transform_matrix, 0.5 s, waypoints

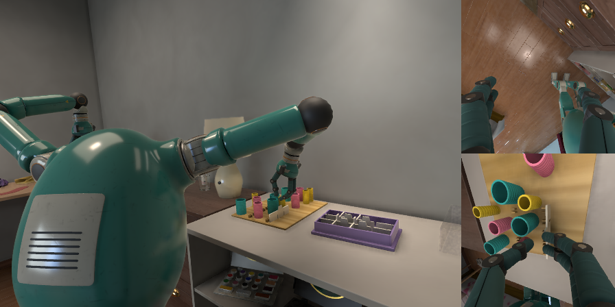R 393 -447 100, 19 29 -94, -52 -78 -35, 13, tips 0 -16 146, 12 14 147, -12 14 146. L 376 379 300, 0 0 -100, 0 -100 0, 126, tips 0 75 145, 12 -74 147, -12 -74 147. Base. Camera -668 -456 404, 98 18 -12, 17 -98 -7
right matrix: 0.835 -0.518 0.188 0.393 -0.551 -0.783 0.290 -0.447 -0.003 -0.345 -0.939 0.100; gripper: 0.013; thumb: 0.000 -0.016 0.146; index: 0.012 0.014 0.147; middle: -0.012 0.014 0.146
left matrix: 1.000 0.001 0.001 0.376 0.001 -1.000 0.001 0.379 0.001 -0.001 -1.000 0.300; gripper: 0.126; thumb: 0.000 0.075 0.145; index: 0.012 -0.074 0.147; middle: -0.012 -0.074 0.147
base: 0.000 0.000 0.000

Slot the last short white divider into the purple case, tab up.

right matrix: 0.830 -0.522 0.197 0.392 -0.557 -0.781 0.283 -0.449 0.006 -0.345 -0.939 0.068
left matrix: 1.000 0.001 0.001 0.376 0.001 -1.000 0.000 0.379 0.001 0.000 -1.000 0.300
